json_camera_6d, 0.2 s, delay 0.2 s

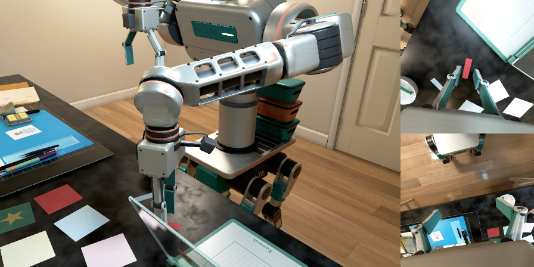R -168 -194 1010, -1 90 44, 69 32 -65, 144. L -74 166 710, -1 90 44, -30 41 -86, 36. Camera 1244, 1 -90 -43
{"right": {"position": [-0.168, -0.194, 1.010], "rotation": [0.722, -0.298, 0.625, 0.692, 0.319, -0.647], "gripper": 0.144}, "left": {"position": [-0.074, 0.166, 0.710], "rotation": [0.955, 0.141, -0.260, -0.296, 0.414, -0.861], "gripper": 0.036}}

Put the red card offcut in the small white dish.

{"right": {"position": [-0.168, -0.194, 1.010], "rotation": [0.722, -0.298, 0.625, 0.692, 0.319, -0.647], "gripper": 0.144}, "left": {"position": [-0.076, 0.184, 0.720], "rotation": [0.955, 0.134, -0.264, -0.296, 0.414, -0.861], "gripper": 0.036}}
